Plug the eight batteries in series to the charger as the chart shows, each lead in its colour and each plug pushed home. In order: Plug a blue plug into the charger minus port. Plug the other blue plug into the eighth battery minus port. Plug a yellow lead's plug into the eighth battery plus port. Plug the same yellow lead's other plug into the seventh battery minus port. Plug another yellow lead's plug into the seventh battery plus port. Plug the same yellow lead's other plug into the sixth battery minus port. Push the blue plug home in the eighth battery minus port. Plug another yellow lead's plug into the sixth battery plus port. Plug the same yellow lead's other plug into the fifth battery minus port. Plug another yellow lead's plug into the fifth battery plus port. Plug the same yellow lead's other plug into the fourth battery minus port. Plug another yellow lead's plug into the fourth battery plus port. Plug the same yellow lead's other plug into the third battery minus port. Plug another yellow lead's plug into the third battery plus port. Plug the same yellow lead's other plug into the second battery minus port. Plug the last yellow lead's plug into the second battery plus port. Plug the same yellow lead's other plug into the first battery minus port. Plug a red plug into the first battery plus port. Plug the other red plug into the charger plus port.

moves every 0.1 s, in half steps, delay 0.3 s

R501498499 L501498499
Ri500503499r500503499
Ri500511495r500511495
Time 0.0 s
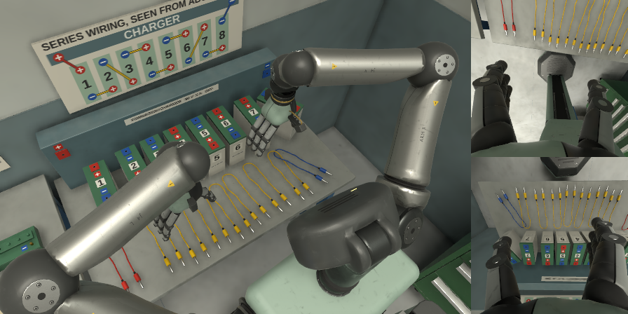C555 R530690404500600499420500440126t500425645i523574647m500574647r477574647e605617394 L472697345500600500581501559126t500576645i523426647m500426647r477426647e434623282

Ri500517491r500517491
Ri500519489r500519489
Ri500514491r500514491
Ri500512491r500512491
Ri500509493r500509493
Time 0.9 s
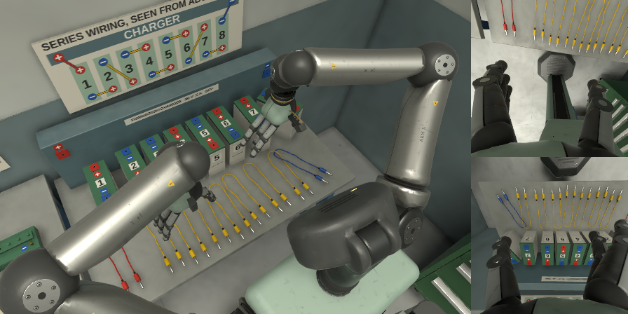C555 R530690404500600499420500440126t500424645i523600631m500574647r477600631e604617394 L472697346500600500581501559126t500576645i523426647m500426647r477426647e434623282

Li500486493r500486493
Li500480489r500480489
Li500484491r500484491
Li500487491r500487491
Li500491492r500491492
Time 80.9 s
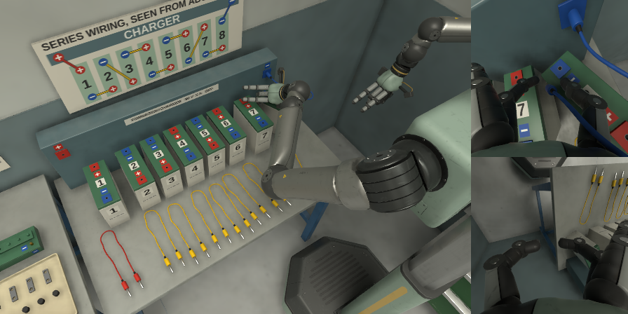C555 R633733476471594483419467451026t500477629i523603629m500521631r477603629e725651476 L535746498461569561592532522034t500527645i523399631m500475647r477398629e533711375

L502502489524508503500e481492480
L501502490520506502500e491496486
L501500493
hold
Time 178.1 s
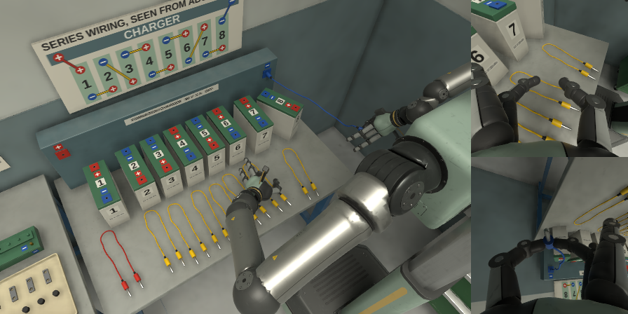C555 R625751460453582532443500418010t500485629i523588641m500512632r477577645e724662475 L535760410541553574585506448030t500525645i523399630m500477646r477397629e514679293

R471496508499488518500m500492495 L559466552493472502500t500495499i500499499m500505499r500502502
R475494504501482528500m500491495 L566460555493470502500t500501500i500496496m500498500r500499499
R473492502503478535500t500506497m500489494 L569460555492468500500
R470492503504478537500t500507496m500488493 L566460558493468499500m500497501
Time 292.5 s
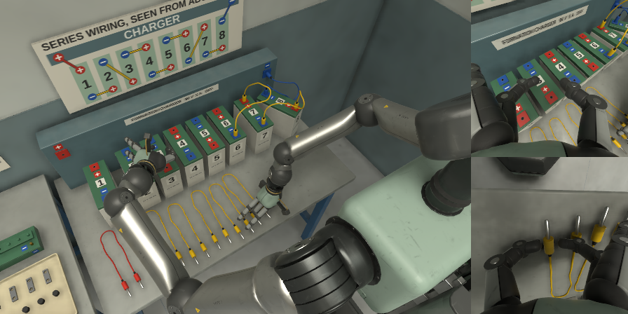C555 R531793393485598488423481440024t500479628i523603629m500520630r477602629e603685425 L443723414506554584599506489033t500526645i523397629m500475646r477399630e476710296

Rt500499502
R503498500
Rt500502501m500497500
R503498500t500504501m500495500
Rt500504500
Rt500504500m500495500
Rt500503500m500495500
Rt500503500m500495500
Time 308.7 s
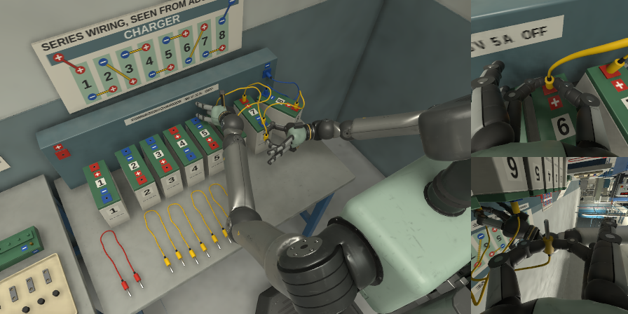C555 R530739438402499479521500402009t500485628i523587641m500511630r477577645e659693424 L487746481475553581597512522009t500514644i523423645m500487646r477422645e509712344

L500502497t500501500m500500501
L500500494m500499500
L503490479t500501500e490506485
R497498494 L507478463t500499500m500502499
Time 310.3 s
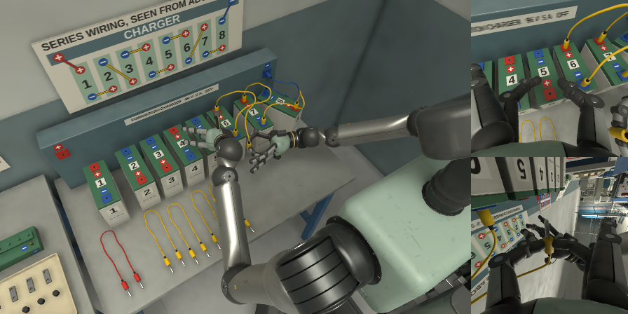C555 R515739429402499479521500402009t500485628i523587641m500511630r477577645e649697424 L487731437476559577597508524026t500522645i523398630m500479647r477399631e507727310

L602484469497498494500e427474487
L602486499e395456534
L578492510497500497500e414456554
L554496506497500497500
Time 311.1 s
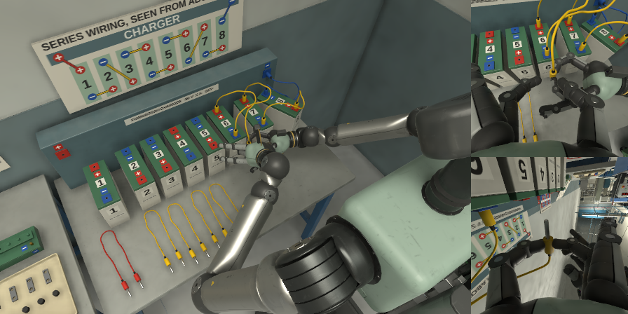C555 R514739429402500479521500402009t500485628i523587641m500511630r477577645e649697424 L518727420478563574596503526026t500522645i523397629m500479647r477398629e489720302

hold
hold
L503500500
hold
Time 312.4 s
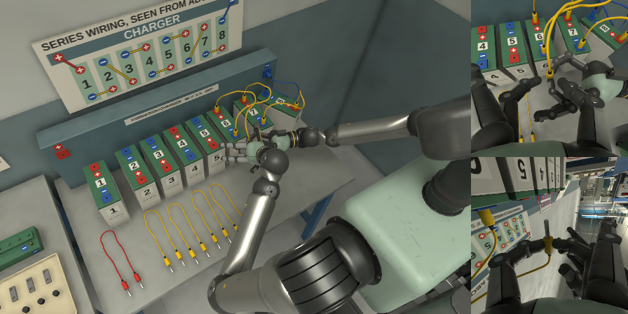C555 R515739429402499479521500402009t500485628i523587641m500511630r477577645e649697424 L518730424481567571597501525026t500522645i523397629m500479647r477397629e504727303

hold
hold
hold
L503498497
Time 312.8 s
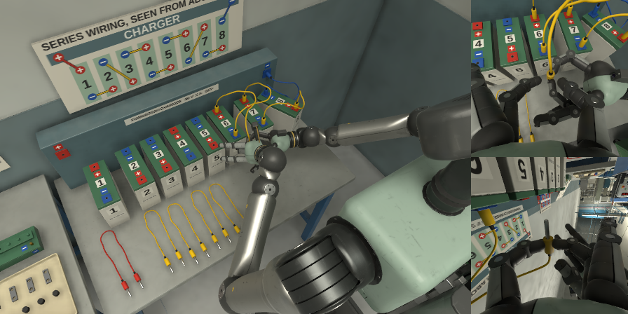C555 R515739429402500479521500402009t500485628i523587641m500511630r477577645e649697424 L518731424481568571597500525026t500522645i523397629m500479647r477397629e505728303

hold
L501498496
hold
hold
hold
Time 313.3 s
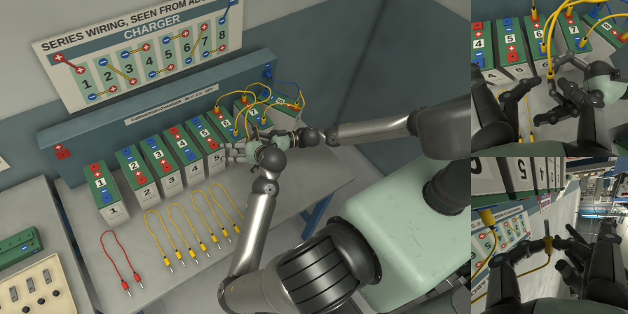C555 R515739429402500479521500402009t500485628i523587641m500511630r477577645e649697424 L518731424481568571597500525026t500522645i523397629m500479647r477397629e505728303

L502500504506500503500
L500502506510498504500
L495508509507498504500
L495512512
L498512514
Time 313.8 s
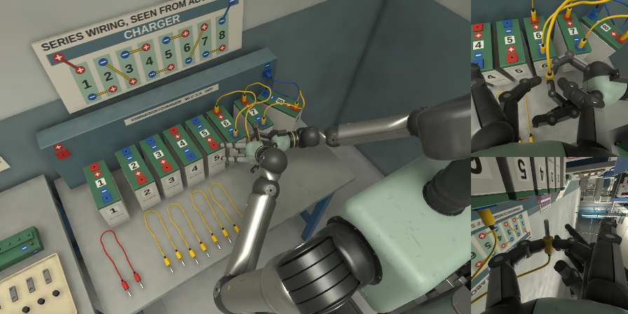C555 R515739429402499479521500402009t500485628i523587641m500511630r477577645e649697424 L518731425480566573597501526026t500522645i523397629m500479647r477397629e502726303

L499512513
L499506507
hold
hold
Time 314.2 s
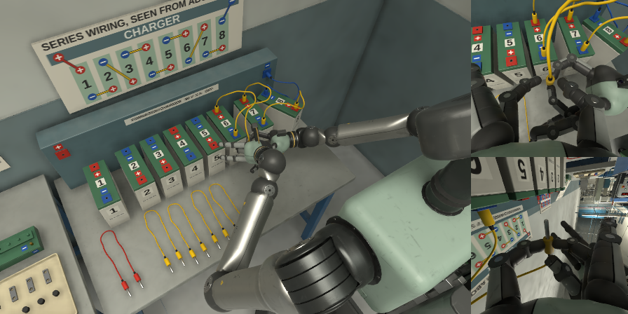C555 R514739429402500479521500402009t500485628i523587641m500511630r477577645e649697424 L517734428479564574596501526026t500522645i523397629m500479647r477397629e496724305

Lt500499500m500502500
Lt500496500m500505500
Lm500506500
Lt500496500m500506500
Lt500496501m500506500
Lt500496501m500506500
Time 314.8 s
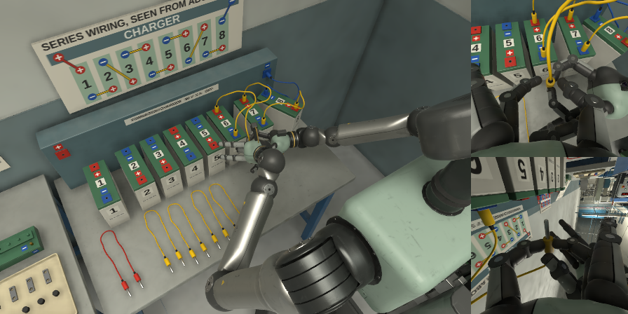C555 R515739429402500479521500402009t500485628i523587641m500511630r477577645e649697424 L517734428479564574596501526023t500522645i523397629m500481647r477397629e497724305

Lt500501500m500506500
Lt500495498m500508497r500501501
Lt500487494i500504504m500520490r500504504
Lt500478490i500506505m500530482r500506505
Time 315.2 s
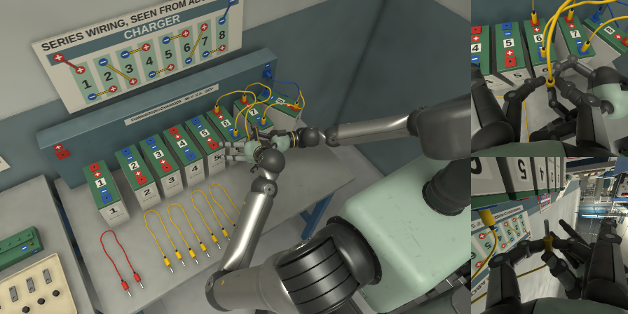C555 R515739429402500479521500402009t500485628i523587641m500511630r477577645e649697424 L517734428479564574596501526014t500518645i523397629m500487647r477397629e497724305

Lt500477489i500506505m500532480r500506505
L501498499t500477489i500506505m500532480r500506505
Li500506505r500506505
Li500506505r500507505
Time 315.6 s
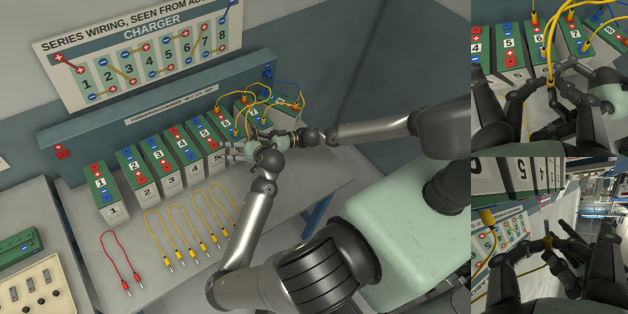C555 R515739429402499479521500402009t500485628i523587641m500511630r477577645e649697424 L517734428479564574596501526010t500517645i523400632m500489647r477400632e497724305

Li500506504
hold
Li500503502r500505503
Li500504502r500505503
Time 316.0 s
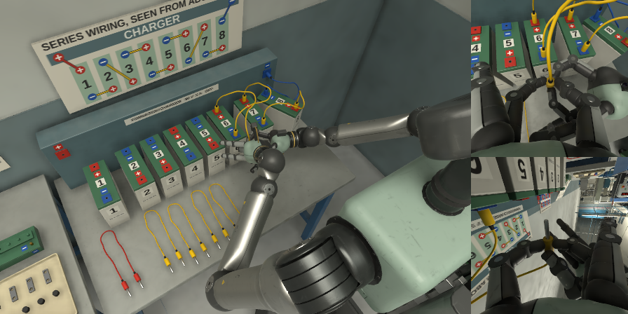C555 R515739429402500479521500402009t500485628i523587641m500511630r477577645e649697424 L517734428479564574596501526009t500516644i523407637m500489646r477407637e497724305

hold
Rt500506498i500501499m500489493 Li500503502r500504502
Rt500502499i500501500m500496498 Li500504502
Rt500499500m500500501
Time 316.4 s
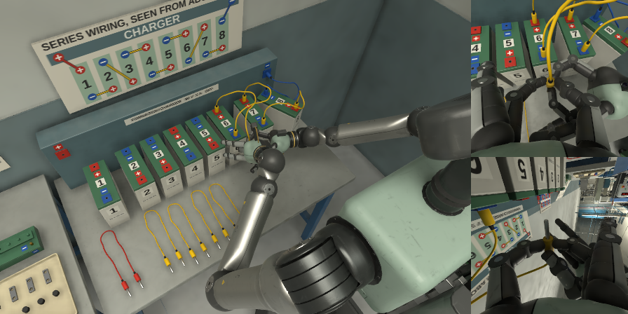C555 R515739429402500479521500402009t500485628i523587641m500511630r477577645e649697424 L517734428479564574596501526009t500516644i523413641m500489646r477414642e497724305

Ri500501499m500501500 Li500502501r500503501
Rt500499500 Li500502501r500503501
Rt500499499m500501499
Rt500497500m500503500 Li500502501r500503501
Rt500492500i500506497m500508500r500508496
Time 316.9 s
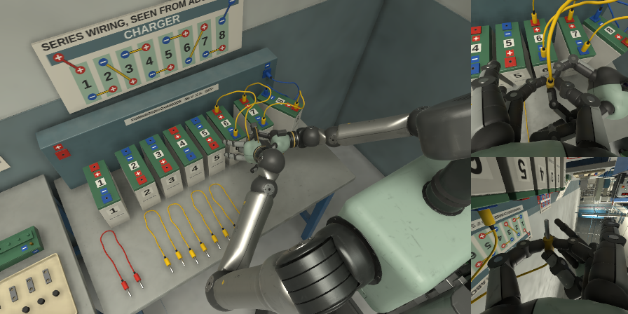C555 R515739429402500479521500402011t500483629i523586641m500512631r477577645e649697424 L517734428479564574596501526009t500516644i523418643m500489646r477418643e497724305

Rt500492500i500511493m500510500r500515491
Rt500495500i500512491m500507500r500520488
Rt500499500i500511492m500503500r500516490
Ri500507494r500511492
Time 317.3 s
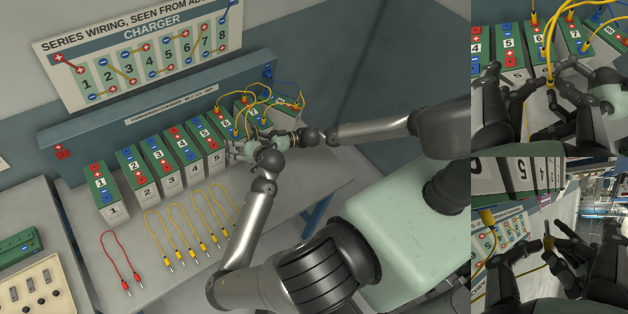C555 R515739429402500479521500402020t500479629i523589640m500517630r477581644e649697424 L517734428479564574596501526009t500516644i523419644m500489646r477422645e497724305

Rr500506495
Ri500502498
Ri500502499r500504497
Rr500502498
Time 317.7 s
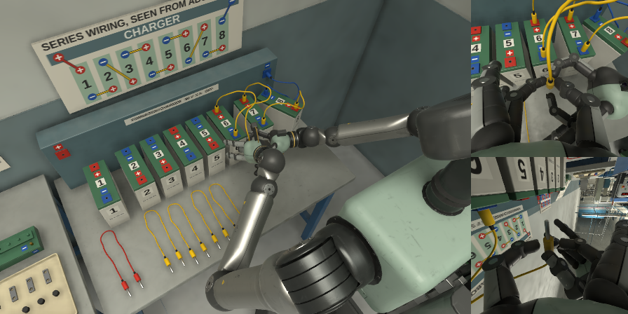C555 R515739429402500479521500402028t500477628i523601631m500522630r477599632e649697424 L517734428479564574596501526009t500516644i523419644m500489646r477422645e497724305

R504498498
R524498503
R546498507t500501500m500499500
R564496510499500499500t500502500i500501499m500497499r500501499
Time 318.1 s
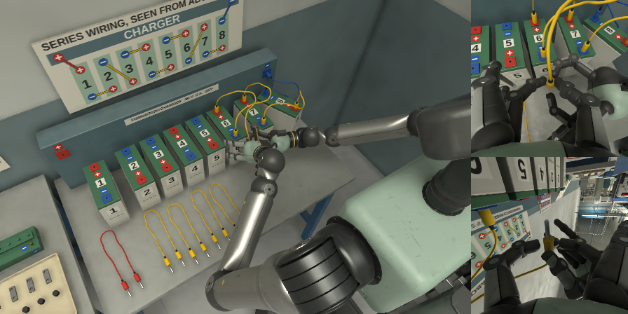C555 R515739429402500479521500402027t500477628i523602630m500522630r477601631e650697424 L517734428479564574596501526009t500516644i523419644m500489646r477422645e497724305

R570492510497498494500t500501500i500502498m500499500r500502498 L500496497
R567484507488498481500t500501500i500501499m500498499 L489486500
R558474502478500468500i500503497m500500501r500504496 L473476505
R557468498473500461500 L444478511500500503500
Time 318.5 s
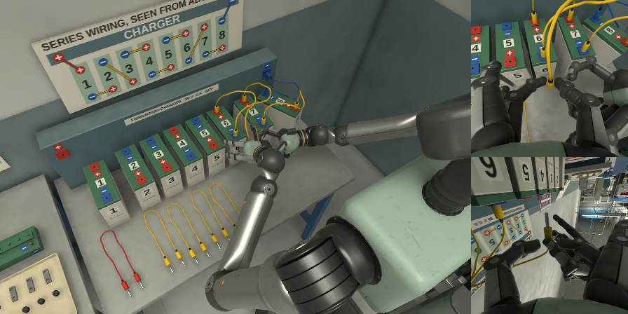C555 R525738431402501479521499402025t500478628i523601631m500520630r477600632e657695424 L517734428479564574596501526009t500516644i523419644m500489646r477422645e497724305

R559466495471502457500i500503497 L416488515e563524509
R559466495471506454500i500503497 L399494518500502503500e563518523
R558466494473508456500 L397496520499502504500e547506538
R559470495474508454500 L399492532e519492556
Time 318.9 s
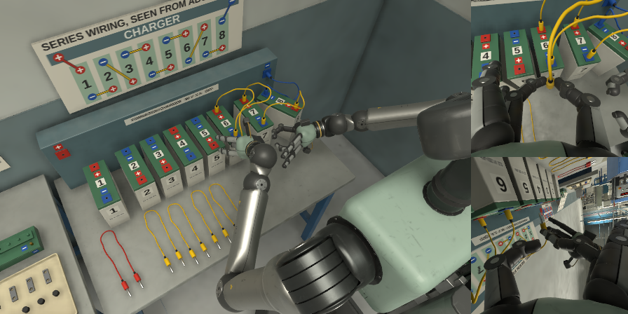C555 R538734432405520478518478404024t500478629i523601631m500520631r477600632e670683426 L508730431478564574597503526009t500516644i523419644m500489646r477422645e504727305

R558476496476510456500 L411488549500500503500
R558480496476514456500 L432488571499500504500
R558486496476516456500 L455486589500500506500
R559492495478518456500 L481486600500500506500
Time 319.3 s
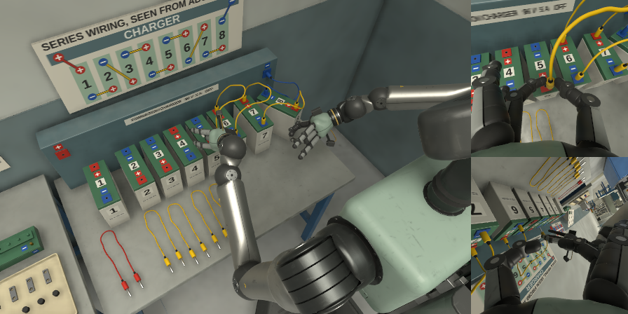C555 R551728431414546477501456410024t500478629i523600631m500520631r477600632e681668426 L486729438478564574597505525009t500516644i523419644m500489646r477422645e514729313

R559496495481520455500 L497488601
R559502495481522455500 L498492593500500503500e473446576
R558508494484524455500e490474510 L487498578500500503500
R556512492487526455500 L463508540
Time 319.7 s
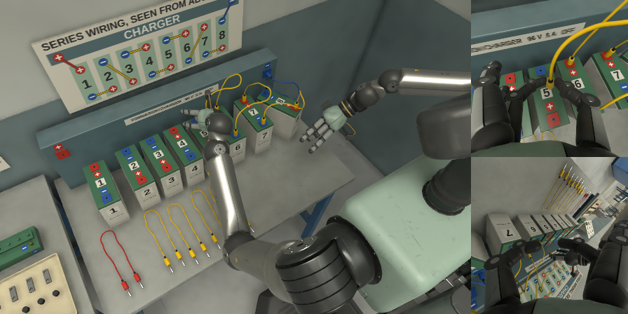C555 R564726430430567477473445421024t500478629i523600631m500520631r477600632e686660425 L478727458476564573597508524009t500516644i523419644m500489646r477422645e507721329

R556514492488528457500 L446518502501500501500
R555516491490528458500 L447522484
R551514492491526462500 L464520483
R539512496495520470500 L483512489
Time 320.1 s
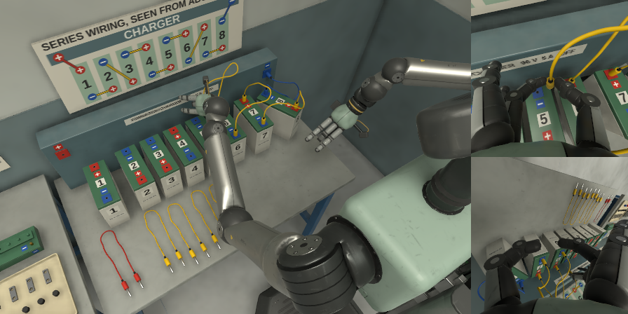C555 R578729430450585480442451435024t500478629i523600631m500520631r477600632e685655426 L473729472475564573597510524009t500516644i523419644m500489646r477422645e503711342

R527508498498514479500
R513504498500506489500
L500498497
hold
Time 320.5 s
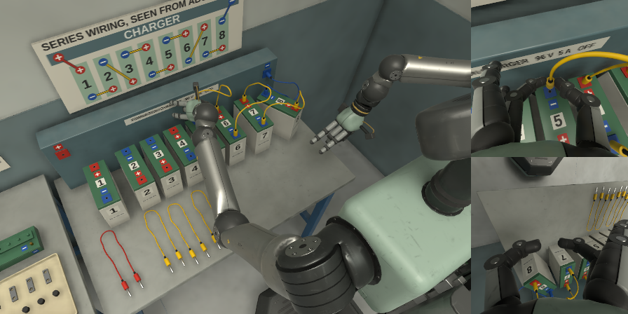C555 R588732429469593483421464450024t500478629i523600631m500520631r477600632e682653428 L467732470475563573597510524009t500516644i523419644m500489646r477422645e501712340

hold
R498498496
hold
R498498496 L497498497
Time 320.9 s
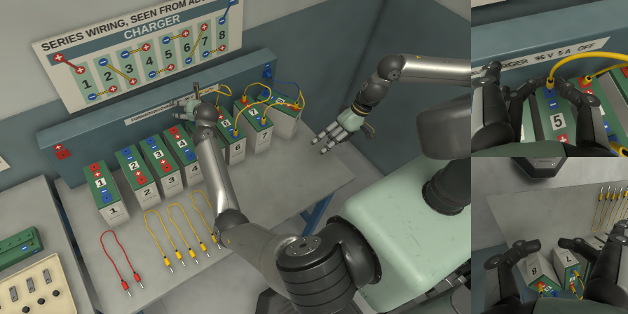C555 R590733429472594483419467451024t500478629i523600631m500520631r477600632e681653429 L467732470475563573597510524009t500516644i523419644m500489646r477422645e501712340

hold
hold
hold
L501512493501500501500
L502526489503502503500
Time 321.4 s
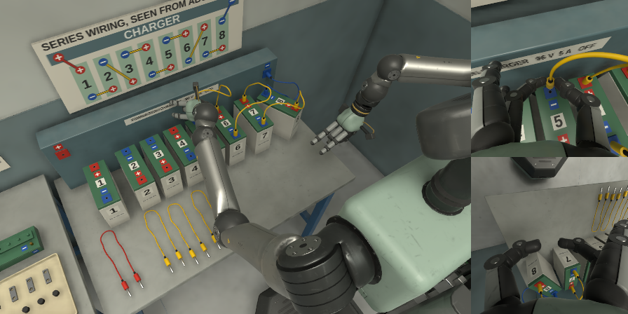C555 R589733429472594483419467451024t500478629i523600631m500520631r477600632e681653429 L466732470475563573597510524009t500516644i523419644m500489646r477422645e501711340

L504528490
L500522494
L497524497
R500498497 L497528497
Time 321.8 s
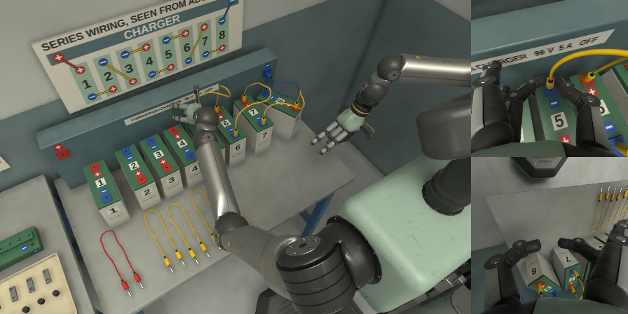C555 R589733429472594483420467451024t500478629i523600631m500520631r477600632e681653429 L467736469475562574597511523009t500516644i523419644m500489646r477422645e501713339

L496530496e496496499
L495536493e496496499
L495540493
L497538494
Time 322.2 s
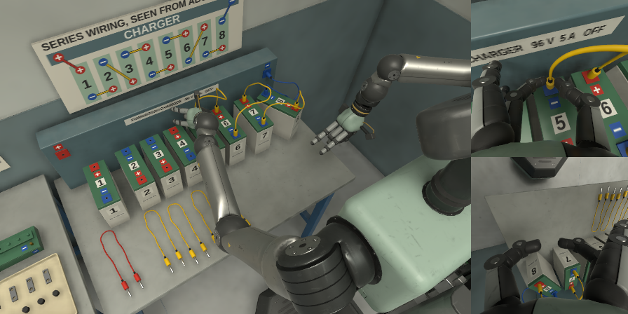C555 R589733429472594483420467451024t500478629i523600631m500520631r477600632e681653429 L467741469475562575597511523009t500516644i523419644m500489646r477422645e501714338

L497532494
hold
hold
hold
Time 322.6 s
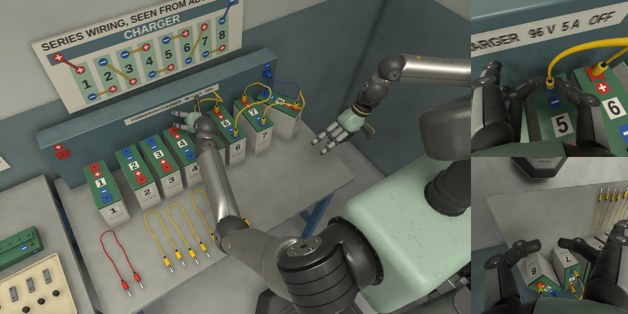C555 R590733429472594483420467451024t500478629i523600631m500520631r477600632e681653429 L466746469475561575597511523009t500515644i523419644m500489646r477422645e501713337

R481508485 L498510496t500488496i500501500m500520491
R461520472501500499500 L500502497t500499500i500501500m500502500
R442532460501498496500 L500502497t500501500i500499500m500499500
R427538449503498497500 L500500494i500499500
R417544442504498496500 L503488479t500501499m500500499
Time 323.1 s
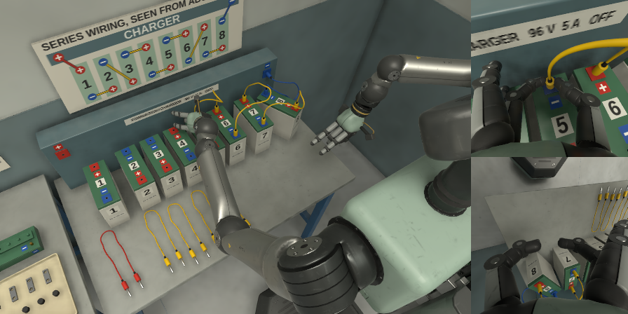C555 R588733428472594483420467451024t500478629i523600631m500520631r477600632e680654430 L466746469475561575597511523009t500515644i523419644m500488647r477422645e501713337

R414546437504498496500 L509474464t500499499m500502499
R413546435503498497500e385536519 L510464454t500502500m500499500
R411548434503498497500e382536510 L504460449t500507501i500491494m500492500r500489494
R411548437506498497500e380536500 L481462441503504500500t500511501i500485490m500488500r500483491
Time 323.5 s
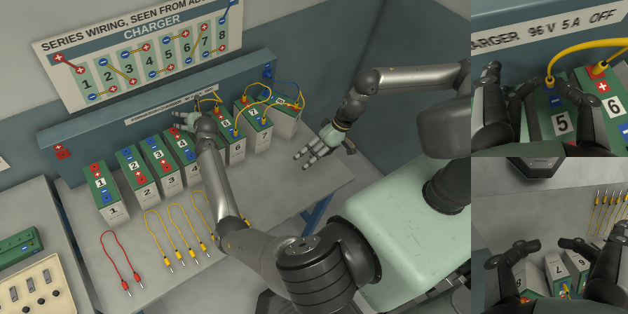C555 R573742418475595484419470449024t500478629i523600631m500520631r477600632e663660436 L467745467475562574597511523014t500517644i523419644m500486647r477422645e501715336

R411548437506496497500 L456466432503510500500i500484489r500485492
R410550436503496497500 L454474414503514497500i500487491r500487491e490514455
R414548437503498497500 L470484396503516497500t500502500i500492493r500491493
R414548437503498497500 L504496387504516498500i500495496r500492494
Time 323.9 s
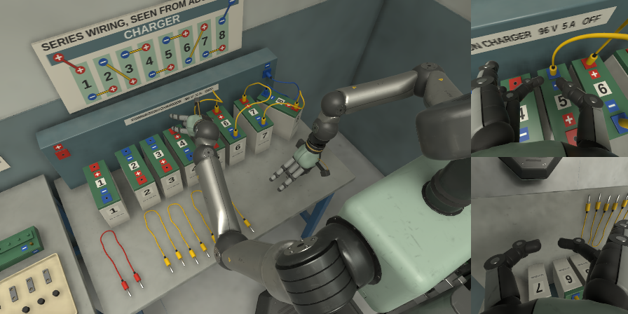C555 R554753405478597486419474447024t500478629i523600631m500520631r477600632e637668439 L467737457476561575597511522023t500521644i523412640m500481647r477414641e502719327

R413548435503498497500 L535508385504514498500i500498498
R415550435503498497500 L551516386504514498500i500496496r500498498
R421550444504498498500 L551512395504516498500i500497497
R440558458503498500500e430524446 L539488419506520497500i500496497
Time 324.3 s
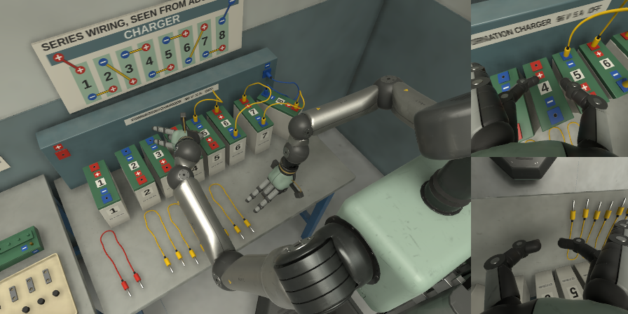C555 R535764392482597487420477445024t500478629i523600631m500520631r477600632e612676432 L461734437484559579599510513034t500527645i523400632m500475647r477399631e502724315

R465566476 L524462454507522495500i500498498r500497497
R487560491 L502446507507520495500i500497497e437472518
R500546500501500501500 L485438549506516497500i500499499e411456537
R504524501 L479446552501510499500e421456541
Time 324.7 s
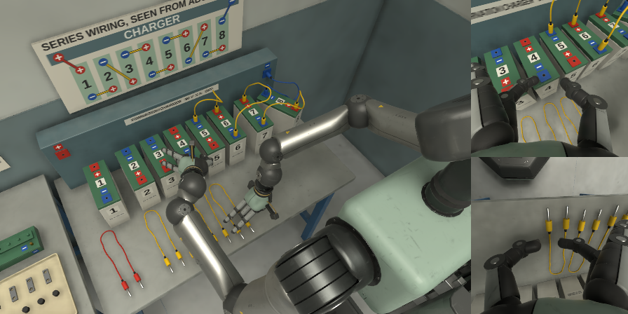C555 R518776380484598489420481443024t500478629i523600631m500520631r477600632e592683420 L470735415494556582600508502034t500527645i523400631m500475647r477400631e508729298

R503506500 L484462535501506499500
L496478516
hold
hold
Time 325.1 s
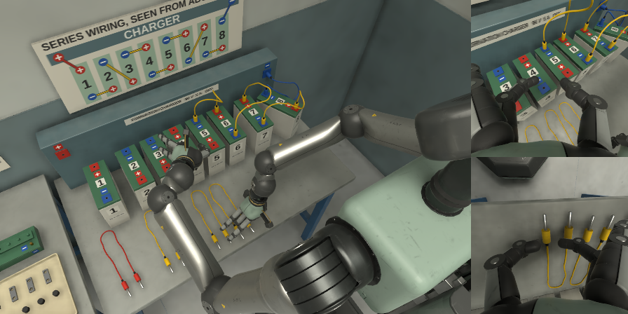C555 R516786379484598489420481443024t500478629i523600631m500520631r477600632e590687415 L468724421504554584599507491034t500527645i523397629m500475647r477400631e494722303

L501498499
hold
hold
R503498500 L504498501
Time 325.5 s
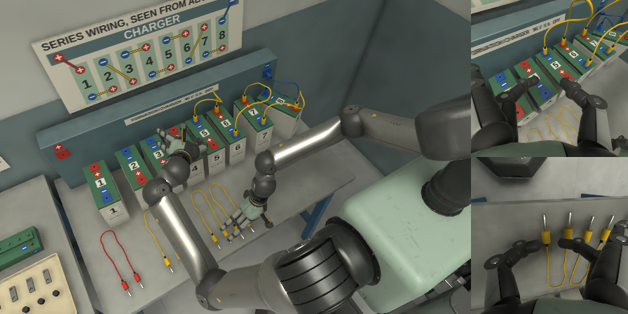C555 R516786378484598489420481443024t500478629i523600631m500520631r477600632e590687415 L467721423505553585599506490034t500527645i523397629m500475647r477400631e492721305

R506498503 L506498503
hold
hold
hold
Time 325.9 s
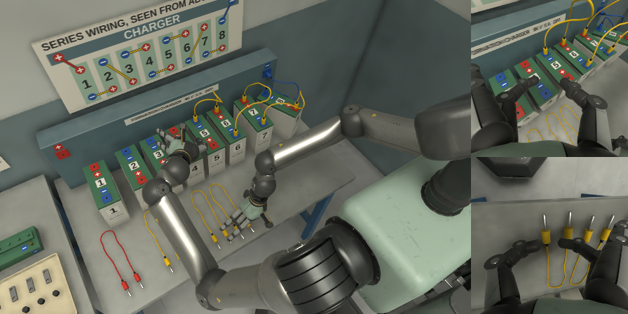C555 R516786378484598489420481443024t500478629i523600631m500520631r477600632e590687415 L467721423505553585599506490034t500527645i523397629m500475647r477400631e492721305

R500512497
R500524497499502499500
R501526496
R501522499
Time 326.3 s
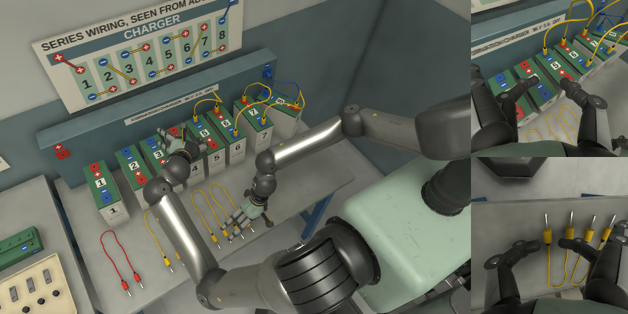C555 R517786379484598489420481443024t500478629i523600631m500520631r477600632e590687416 L467721423505553585599506490034t500527645i523397629m500475647r477400631e492721305

R503522500
R503518500
R501510499
Rt500499501
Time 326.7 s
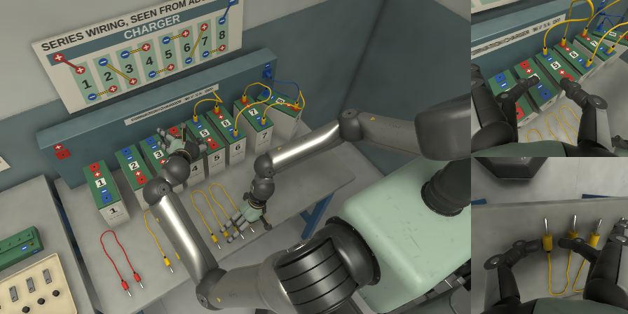C555 R516791378485598489420481444024t500478629i523600631m500520631r477600632e589690413 L467721423505553585599506490034t500527645i523397629m500475647r477400631e492721305

R501504499499500501500
Rt500499502
hold
hold
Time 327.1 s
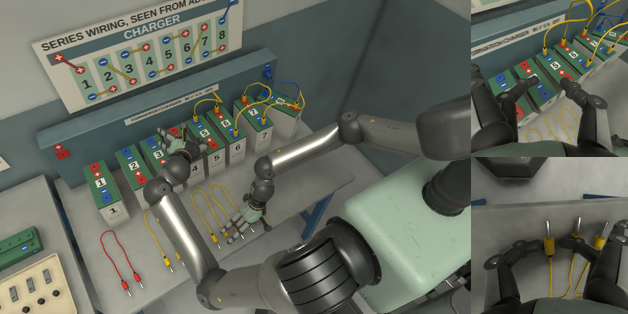C555 R516793379485598489419481444024t500478628i523600631m500520631r477600632e589691412 L467721423505553585599506490034t500527645i523397629m500475647r477400631e492721305

R501500499t500499503
R501498499t500500502i500502498m500498500r500503497
Rt500504501m500495500
Rm500495500
Rt500504500m500495499r500503497
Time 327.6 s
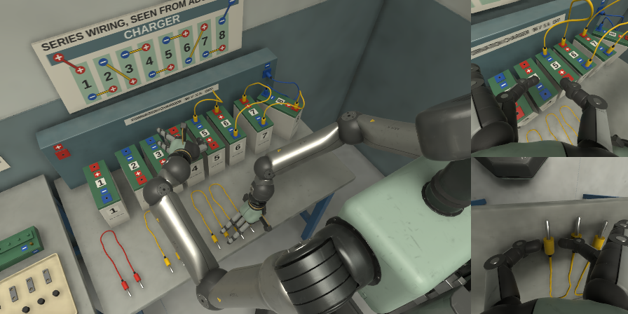C555 R516793379485598489419481444024t500478628i523600631m500520631r477600632e589691412 L467721423505553585599506490034t500527645i523397629m500475647r477400631e492721305

Rt500503500m500495499
Rt500503500m500495500
Rt500503500m500495500
Rt500500499m500498499r500503497
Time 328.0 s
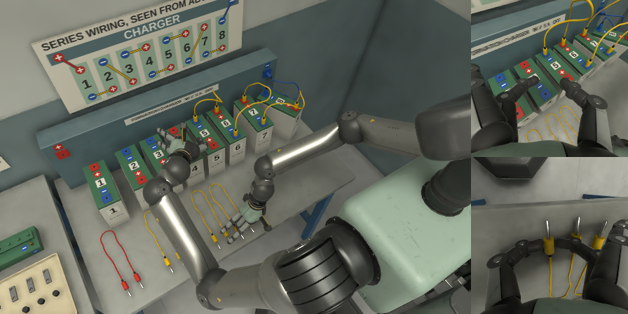C555 R516793379485598488419481444015t500482629i523600632m500515631r477599632e589691413 L467721423505553585599506490034t500527645i523397629m500475647r477400631e492721305

Rt500503498i500500499m500492495r500501499
Rt500506496i500497502m500487492r500498502
Rt500508496i500495504m500487492r500495504
Rt500510496i500495504m500486493r500494504
